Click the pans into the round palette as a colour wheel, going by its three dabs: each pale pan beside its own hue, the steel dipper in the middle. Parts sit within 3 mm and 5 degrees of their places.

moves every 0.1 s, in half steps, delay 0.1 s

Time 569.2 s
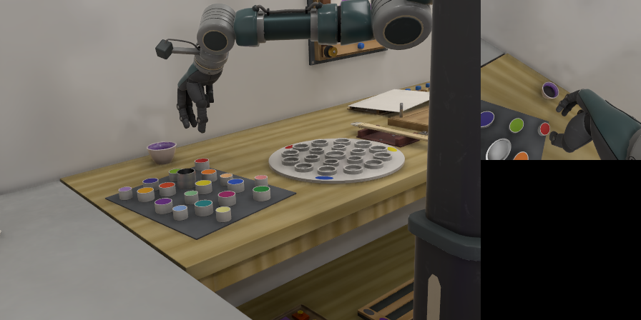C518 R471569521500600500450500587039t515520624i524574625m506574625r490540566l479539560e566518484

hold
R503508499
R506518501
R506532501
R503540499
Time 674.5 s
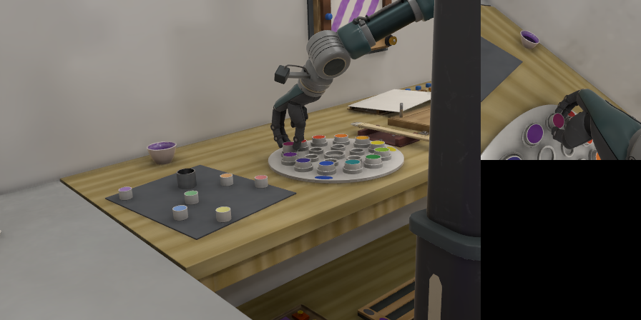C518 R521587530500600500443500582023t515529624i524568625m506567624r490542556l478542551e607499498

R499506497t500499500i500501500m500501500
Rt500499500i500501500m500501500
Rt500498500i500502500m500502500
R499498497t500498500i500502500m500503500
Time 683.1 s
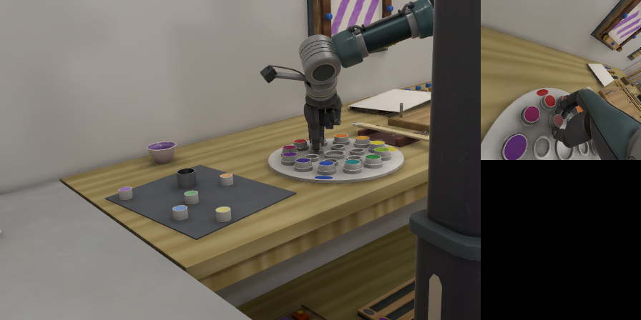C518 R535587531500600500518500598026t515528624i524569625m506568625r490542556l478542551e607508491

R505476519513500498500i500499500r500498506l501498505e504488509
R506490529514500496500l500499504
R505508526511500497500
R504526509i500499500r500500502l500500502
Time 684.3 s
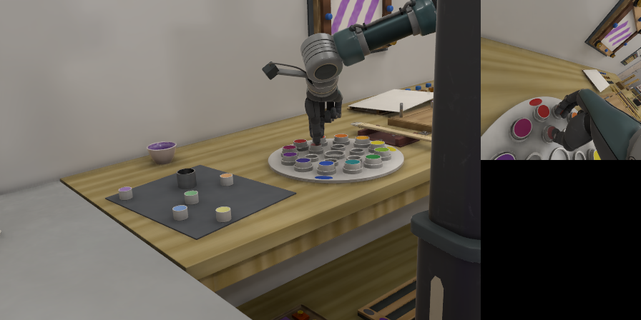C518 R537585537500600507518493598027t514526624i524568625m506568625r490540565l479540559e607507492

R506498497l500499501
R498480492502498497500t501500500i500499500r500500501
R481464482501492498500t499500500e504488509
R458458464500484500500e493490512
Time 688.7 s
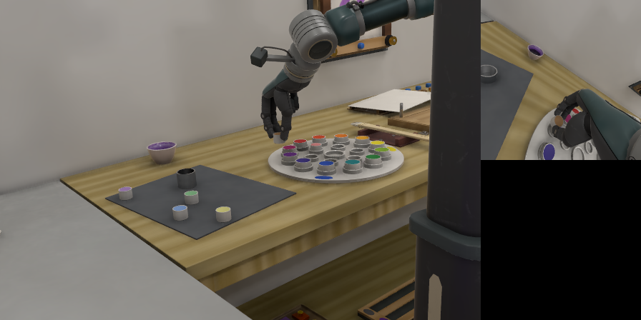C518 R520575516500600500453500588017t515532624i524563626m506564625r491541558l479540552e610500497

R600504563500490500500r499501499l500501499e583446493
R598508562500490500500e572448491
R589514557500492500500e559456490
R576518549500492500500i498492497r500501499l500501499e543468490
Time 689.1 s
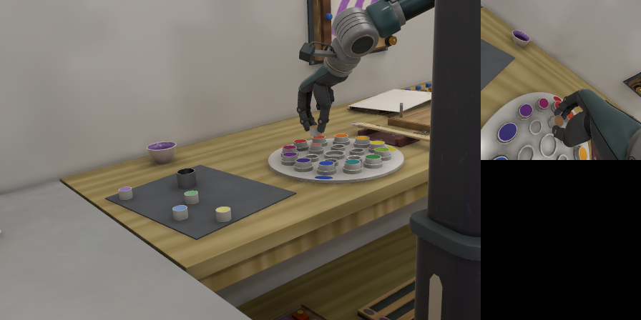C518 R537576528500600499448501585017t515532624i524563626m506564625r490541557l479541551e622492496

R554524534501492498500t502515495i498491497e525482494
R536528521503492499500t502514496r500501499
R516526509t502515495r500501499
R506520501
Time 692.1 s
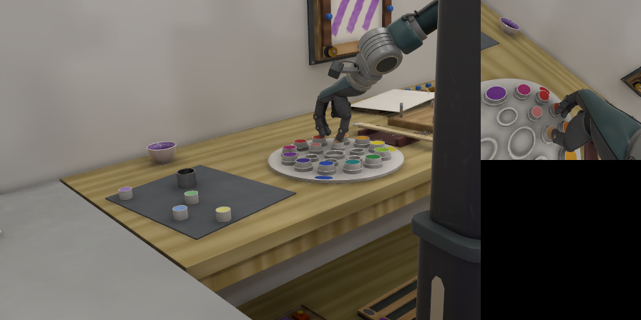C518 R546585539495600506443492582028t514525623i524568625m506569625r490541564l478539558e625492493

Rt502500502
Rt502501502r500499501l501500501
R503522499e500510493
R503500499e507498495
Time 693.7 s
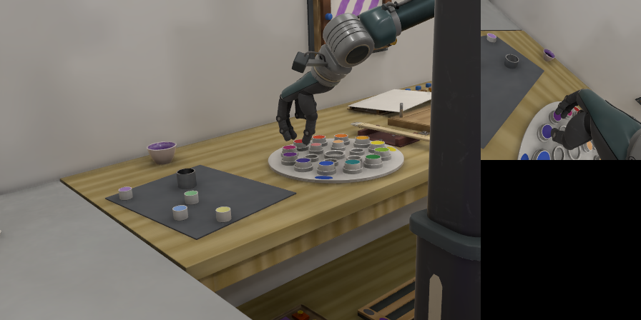C518 R522576505497600504435495576027t515526624i523567625m506568625r490540566l479539560e617500493

R438500408499492497500
R436500407499492497500e435544488
R436500407497492498500e432542486
R435500409497494498500e428542481
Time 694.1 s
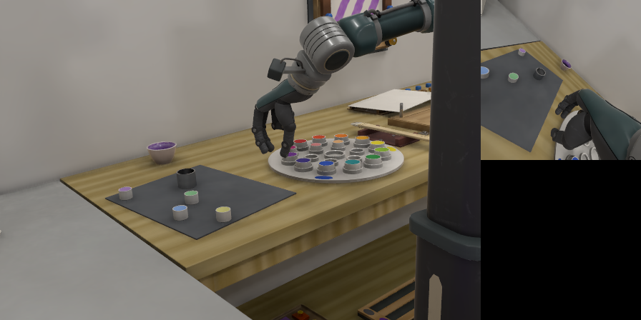C518 R508576485498600503430497572027t515526624i523567625m506568625r490540566l479539560e601511490

R438502408498494499500e427542474
R436504407498492499500e426540468
R440510412498492499500e428536465
R444516418498492499500e432532462
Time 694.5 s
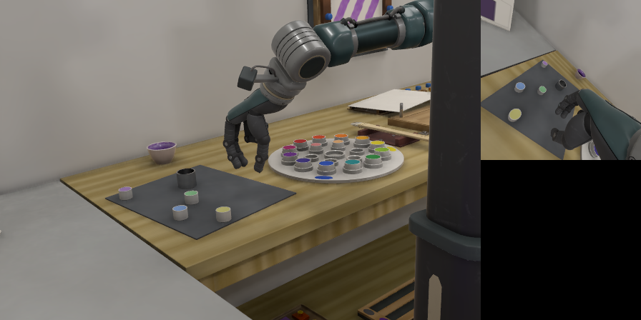C518 R497576469499600501427498569027t515526624i523567625m506568625r490540566l479539560e590518486

R455522434499494497500e445524468
R467526450498494499500
R480526470
R491522488
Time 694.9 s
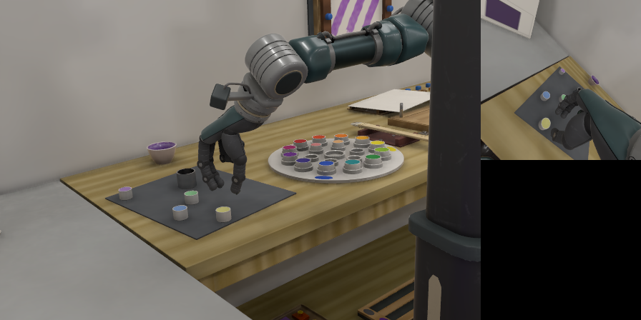C518 R487581455500600500424500565027t515526624i524567625m506568625r490540566l479539560e578524478

R497516494500500500500
R499510497
R499504497
hold
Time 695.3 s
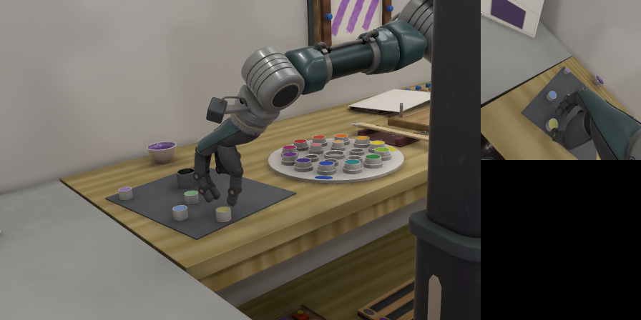C518 R486584454500600500424500565027t515526624i523567625m506568625r490540566l479539560e578524477

hold
hold
hold
R501502498
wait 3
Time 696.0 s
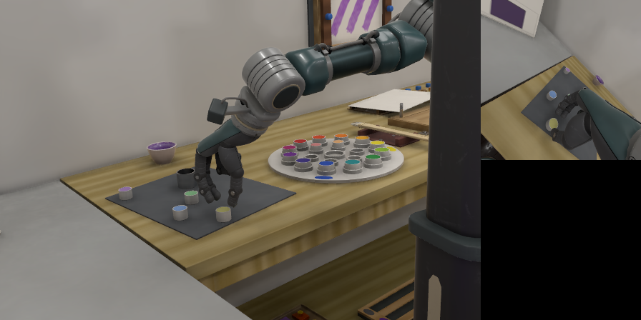C518 R486584454500600500424500565027t515526624i523567625m506568625r490540566l479539560e578524477

R499508497
R500518496
R500526496
R500524496t500502500i500498500m500497500
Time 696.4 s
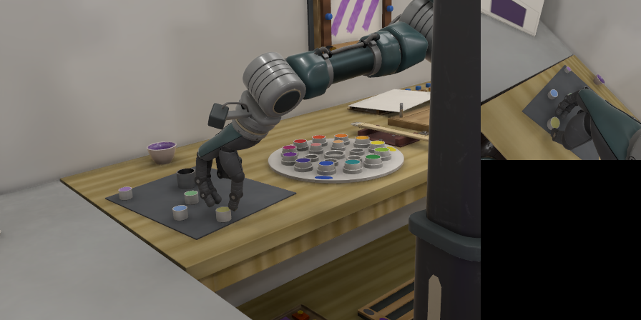C518 R487587454500600500424500565027t515526624i524567625m506568625r490540566l479539560e578525476

R499518497t500505500i500495500m500495500
R499510497m500495500
Rt500504500i500495500m500496500
R501498498t500503499i500499499m500498499
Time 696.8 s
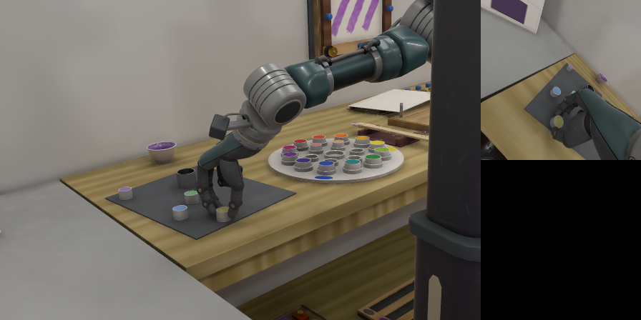C518 R487590454500600500424500565020t515529625i524564626m506564626r490540566l479539560e578526475

R501488498t501512496i499495498m500495497r500501498l500500498
R503474499t502519494i499492497m499491496r500500497e499492513
R506458506500504500500t502521493i499491497m499491496l501500497
R516448516500508500500i499490497m499490496r500500497
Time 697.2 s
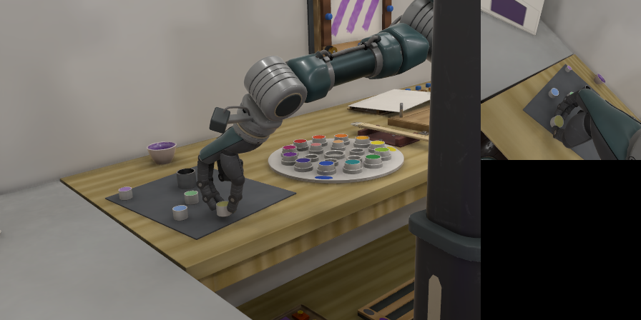C518 R487585454500600500424500566017t516531624i524563625m506563625r491540563l479539558e579524477

R538448538500510500500m500490496r500500497l501500498
R560456560500510500500l500500498e563470539
R576472577501510498500i498490497r500500497l500500498e580460545
R581482584500510500500e590456541
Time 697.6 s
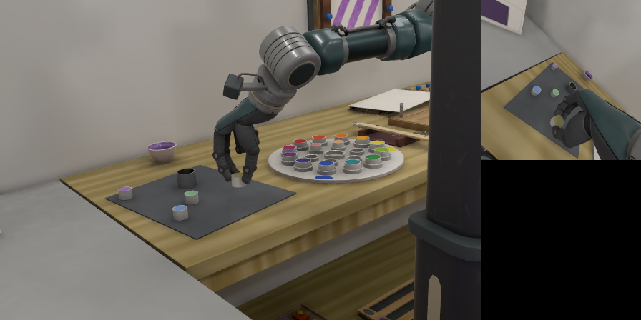C518 R498576465500600500429500571017t516531624i524563625m506563625r491540560l479539555e590519484

R585492584500510500500r499500497l500500498e595452532
R587496585500510500500e596448526
R586498587501510498500e590444520
R586502587501510498500r500501499l500501498e587442514
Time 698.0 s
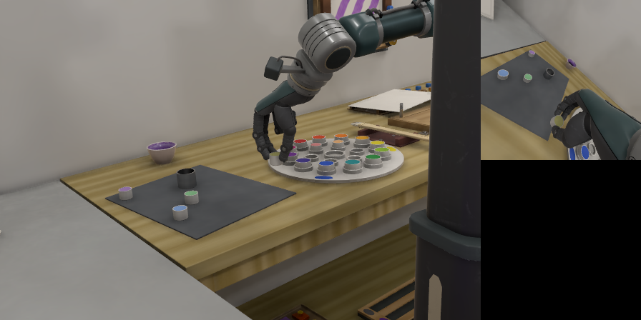C518 R515575483500600500434500575017t516531624i524563625m506563625r490540558l479540553e609509489

R586502587500510500500e583438509
R586500587500512500500e579438504
R586500587500512500500r500502499l500501499e572440500
R585502584501510498500e565442496
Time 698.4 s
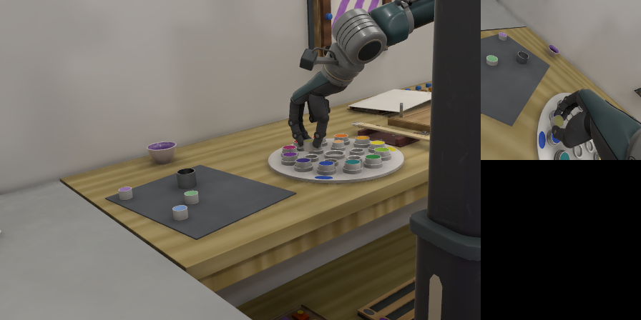C518 R533575500500600499440500580017t516531624i524563625m506563625r490541557l478541551e624497490

R584504586501510498500e557444494
R582508585500510500500e549450492
R576514577500510500500e537462492
R565520563502510501500e526474492
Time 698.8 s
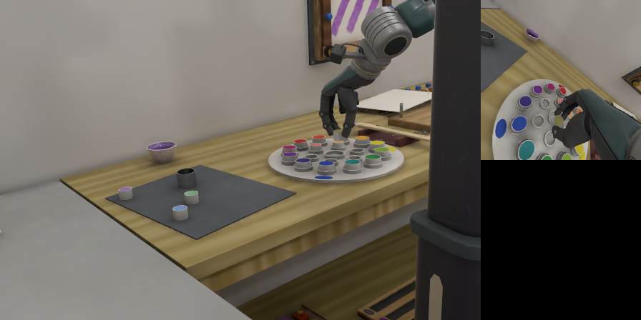C518 R549577518500600499446501584017t516531624i524563625m506563625r490542556l478541551e634488489

R545524545502510501500
R529528529501508498500
R514524513
R503520502500502500500
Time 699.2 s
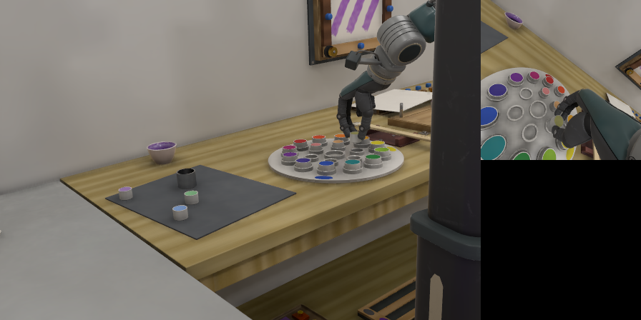C518 R557582525500600500450500587017t516531624i524563625m506563625r490542556l478541551e635487488

R499512497
R499506497
hold
hold
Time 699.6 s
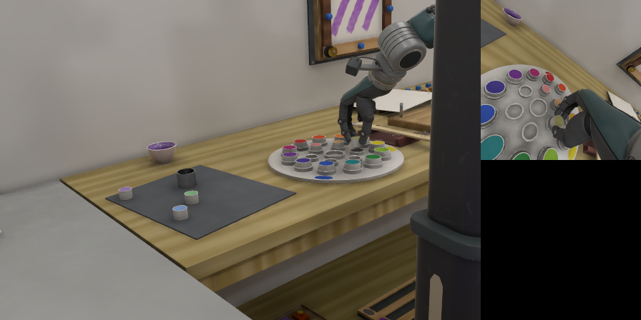C518 R557584525500600500451500587017t516531624i524563625m506563625r490542556l478541551e635488488

hold
R498506496
R499512495
R500516496
R501516498t501515496i498492498m500493498
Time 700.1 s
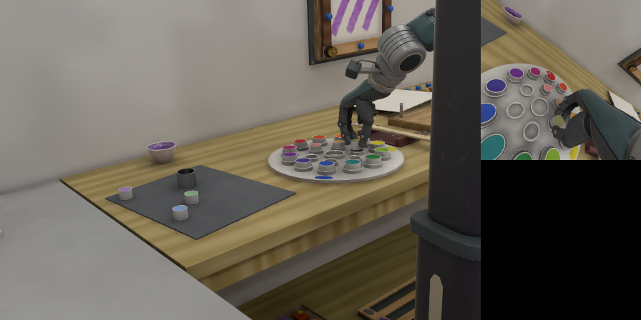C518 R557586525500600500451500587017t516531624i524563625m506563625r490542556l478541551e634489488

R499512497t500505499i499497499m500498499
R499508497t500499500i500501500m500501500
Rt500499500
Rt500499500i500502500m500502500
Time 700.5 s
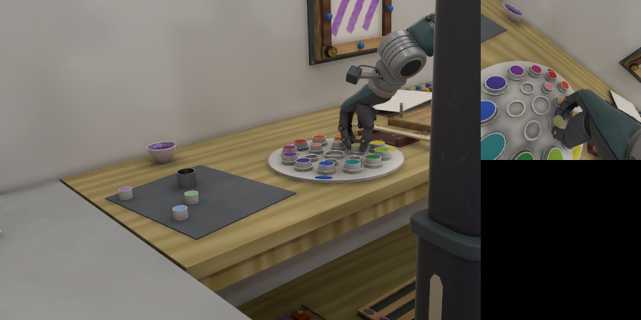C518 R557588525500600500451500587019t515529624i524564625m506563625r490542556l478541551e633490488

R499498497t500498500i500503500m500503500
R499492497i500503500m500504501
R498480499503500502500
R495472504505500503500t500499500m500502500r500500503l500500502
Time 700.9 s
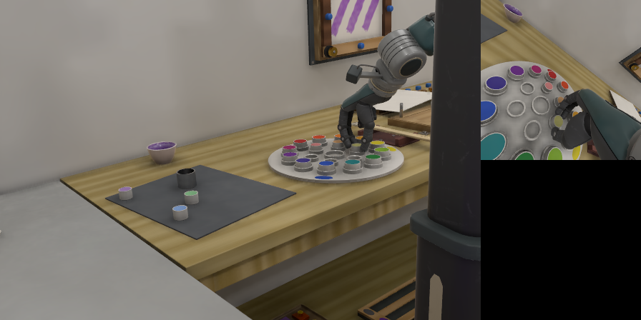C518 R557586525500600500451500587025t515527624i524567625m506567625r490542556l478541551e634490487

R491478516510500506500t500499500r500499504l500499503
R486490529512500507500i500501500m500501500r500497505l501498506
R490510522510500503500t500499500r500499506
R496522511t500499500l500500503
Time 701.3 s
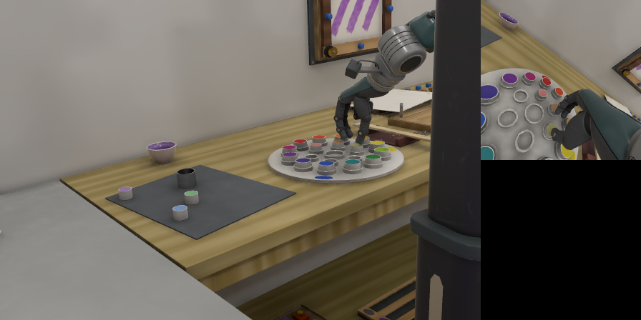C518 R555584530496600507451492587027t515526624i524568625m506568625r490540562l479539556e634491487

R500528500502500501500r500501503l500500502
R503536499r500500502l500500502
R504536500
hold
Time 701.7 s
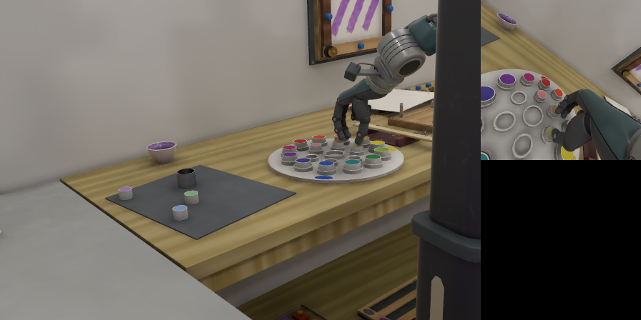C518 R555585530495600507451492587027t514526623i524568625m506568625r490541565l478539559e633491487

Rt501499502
R502534501
hold
R503522499
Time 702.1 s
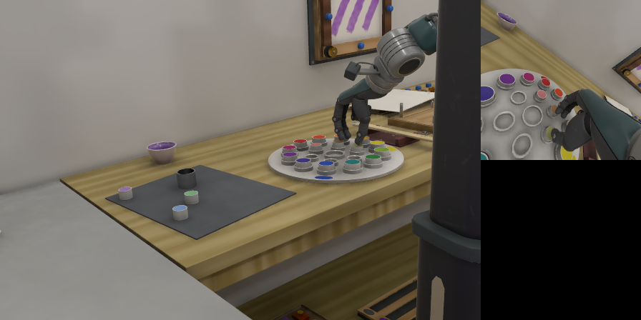C518 R554584530495600506451493587028t515525624i524568625m506568625r490540565l478539559e633491487

R503500499t501500502e505496499
R493480496504498500500t500498501m500499500
R476464486503496499500t500505499i499496500m500496499
R455460467501494498500t499501499i500499500m500499500r500500501l500500501
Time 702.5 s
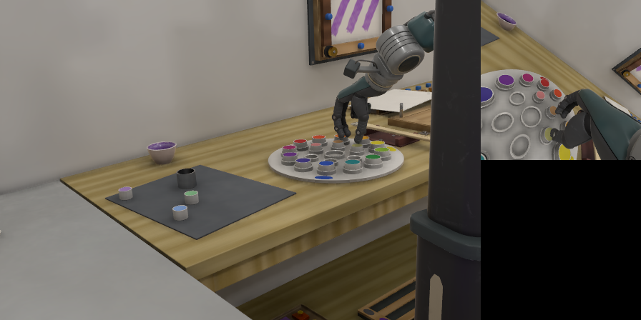C518 R553581530496600506450493586027t515526625i524568625m506567625r490540565l478539559e634489488

R433466452501494498500m500501500
R414478441500492500500
R402486434498492499500m500501500e448536518
R399492432497492498500e437540521
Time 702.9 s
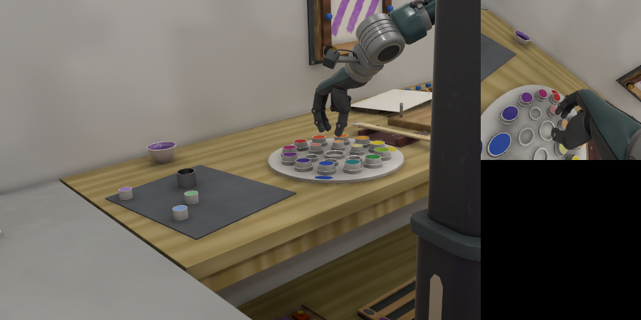C518 R540577521496600506446493584026t515527624i524567625m506568625r490540566l478539560e630492490

R399494432498492499500e430544517
R399498432498492499500e424548511
R399498432499492497500e418548505
R397500431499492497500e413546502
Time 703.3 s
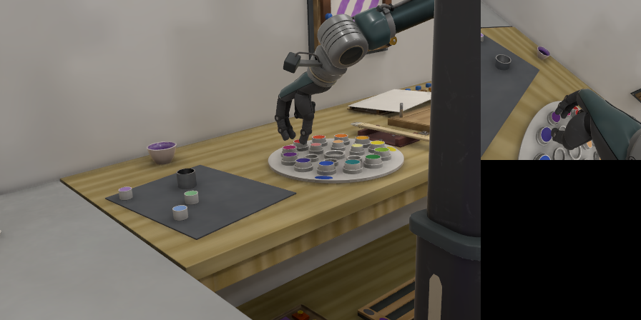C518 R520576507497600504442495581026t515526624i524567625m506568625r490540566l478539560e616501493

R397500431498492499500e409542498
R399500432497492498500e405538496
R399498432497492498500e404536490
R399502432498492499500e401534484
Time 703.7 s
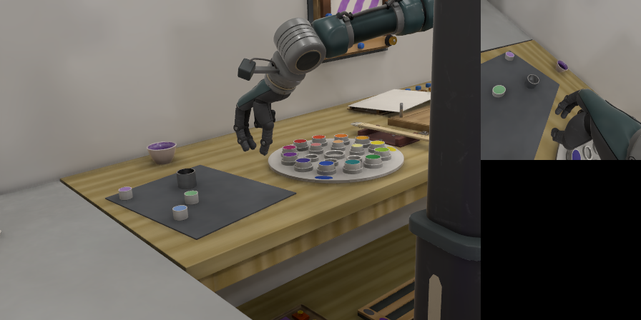C518 R497576493499600502436498577026t515526624i524567625m506568625r490540566l478539560e592512492

R399504432498492499500e399530478
R406510436498492499500e404524474
R414514441498492499500e414518473
R432522453498492499500
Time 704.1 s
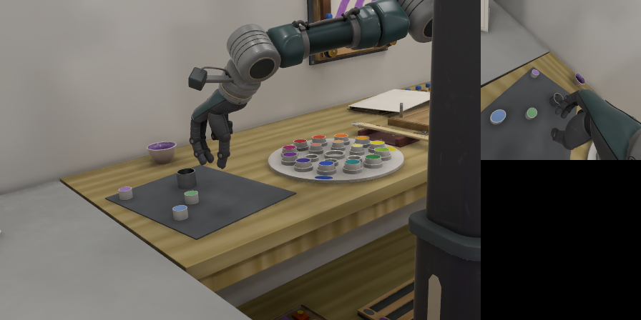C518 R480578481500600501433499574026t515526624i524567625m506568625r490540566l478539560e577516489

R452526467498494499500
R474526480500496500500
R487522490
R496516495
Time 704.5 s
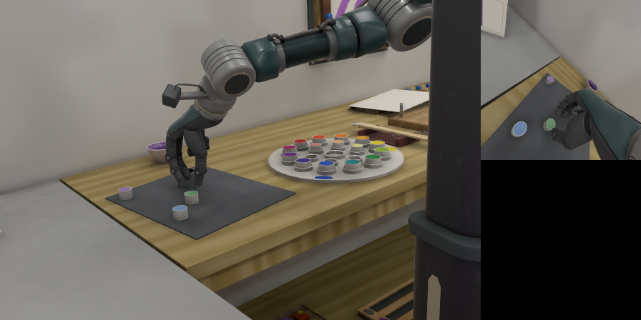C518 R471583476500600500430500571026t515526624i524567625m506568625r490540566l478539560e566519483

hold
R501504498
hold
hold
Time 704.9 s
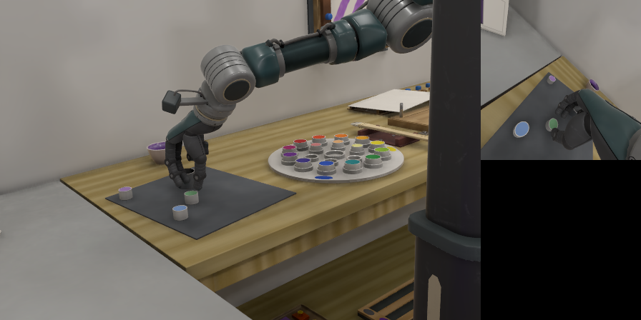C518 R471584476500600500430500571026t515526624i524567625m506568625r490540566l478539560e566519483

hold
R500504496
R501508494
R501512494
R502512497
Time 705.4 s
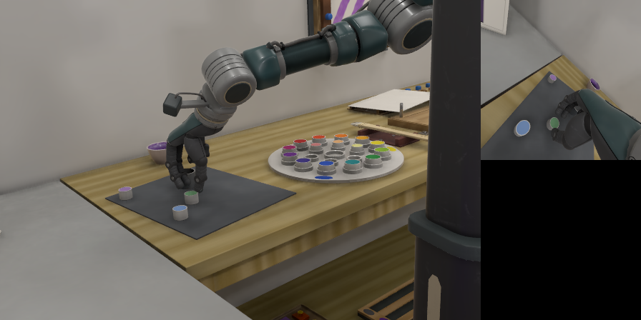C518 R471586475500600500430500571026t515526624i524567625m506568625r490540566l478539560e566520482

R501518498
R499520497t500502500i500498500m500498500
R499518497t500504500i500496500m500495500
R499510497i500496500
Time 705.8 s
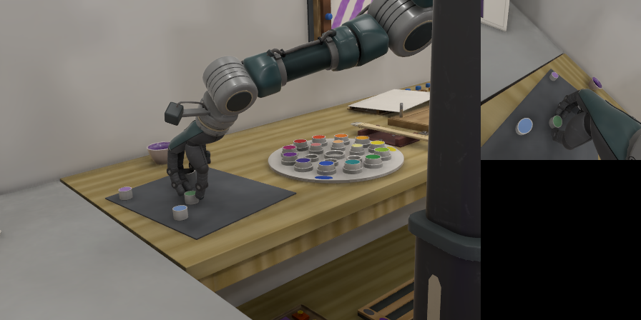C518 R471589475500600500430500571023t515528624i524566625m506566625r490540566l478539560e566521481

Rt500504500i500496500m500495500
R499496497t500502500i500499500m500499500
R499486497t501510497i499496499m500496498r500500498l501500498e498492511
R501474498t502518494i498492497m500492496r500500497
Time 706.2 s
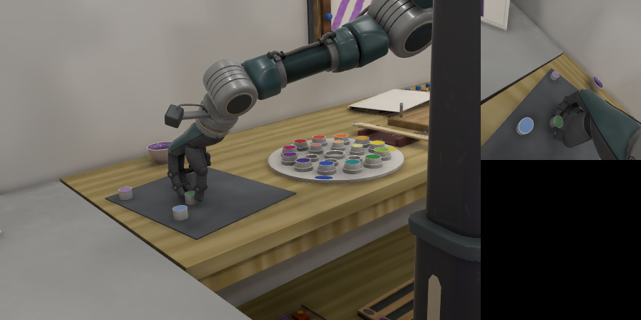C518 R471589475500600500430500571019t515529624i524564625m506564625r490540566l478539559e566520481

R510458503500506500500t502521493i498490497m500491496l501500497
R524448510500512500500i498489496m499490496r500500497
R550448522500518500500r500500497l501500497
R575458534500518500500e565488527
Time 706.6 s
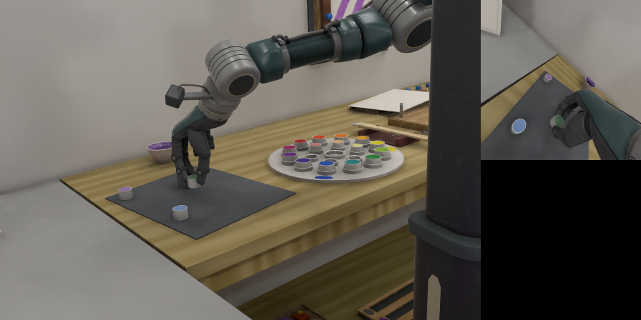C518 R476580477500600500435500576017t515531624i523563625m506562625r490540562l479539556e571519484

R591472542500518500500r500500497l500500498e579484528
R595482544500518500500i499490497l500500498e585482522
R595492544498518499500r499500497l500500498e587484514
R595496544499518497500e587480509
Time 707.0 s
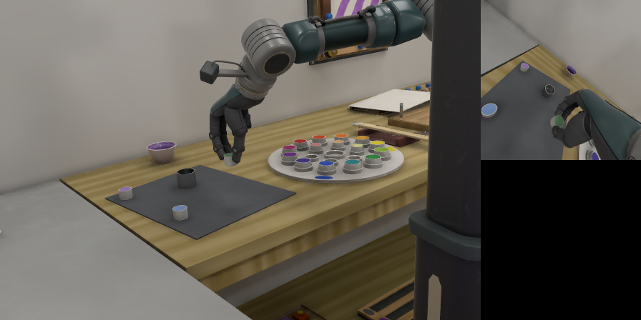C518 R493575485499600500444500583017t515531624i524563625m505562625r491540560l479540554e583516488

R595500544501518498500r500501498l500501498e587478507
R596500542501520498500e586474504
R596502542500518500500e585470501
R596500542500518500500t501520493r499501499l500501499e584464498
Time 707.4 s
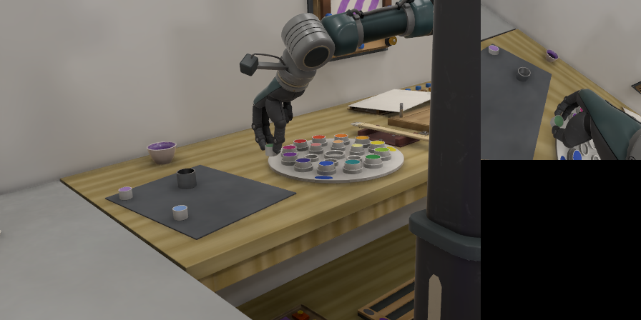C518 R514575495500600500456500590017t515531624i524563625m505562625r491541557l479540552e605511489

R597500545500518500500e582462495
R595502544501518498500e578460493
R595506544501518498500r500501499e573460490
R593508543500518500500e570458488
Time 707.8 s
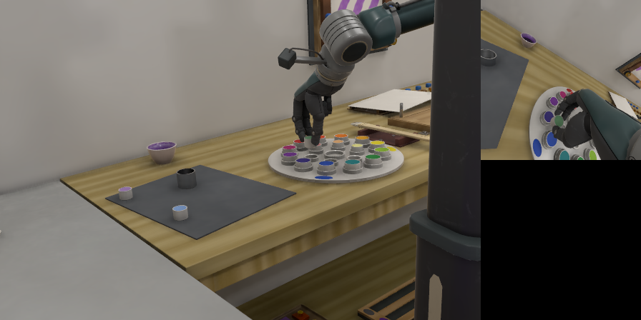C518 R534576504500600500468500595017t515531624i524563625m505562625r490542557l478541551e621503488

R588514540500520500500e561462487
R579520535500518500500
R559526525501516498500
R539528516501512498500
